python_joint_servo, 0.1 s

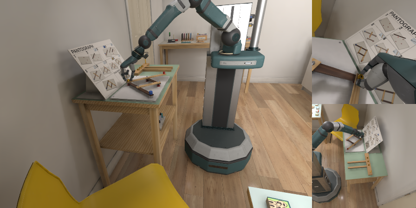R joints 63 43 88 8 0, 376 -599 854, 3 -6 -100, 45 -89 6, 10, tips 16 29 125, 15 64 126, 7 44 71. Torso joints 556. Base. Camera 1284 -164 1174, -85 -25 -46, -25 97 -7
arm.servo_j([1.107, 0.755, 1.536, 0.142, -0.003])
arm.gripper.move(0.010)
arm.move_thumb(0.016, 0.029, 0.125)
arm.move_index(0.015, 0.064, 0.126)
arm.move_middle(0.007, 0.044, 0.071)
torso.move(0.556)
base.move(0.000, 0.000, 0.000)

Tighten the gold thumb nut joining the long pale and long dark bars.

arm.gripper.move(0.006)
arm.move_thumb(0.003, 0.033, 0.125)
arm.move_index(0.027, 0.060, 0.126)
